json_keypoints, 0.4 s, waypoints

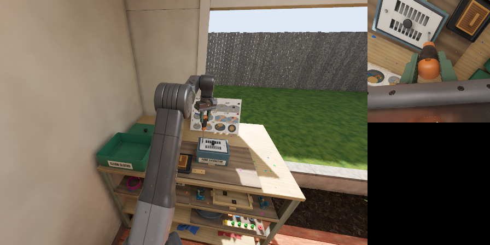R 523 -468 1150, 0 -1 -100, 5 100 -1, 31. Camera -87 -41 1577, 77 -37 -52, -43 -90 0
{"arm": {"points": [523.3, -466.9, 1270.1, 522.2, -493.0, 1150.3, 524.7, -442.1, 1150.0]}}

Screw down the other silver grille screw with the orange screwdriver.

{"arm": {"points": [524.1, -469.8, 1270.7, 540.6, -482.9, 1150.8, 508.2, -457.3, 1150.6]}}
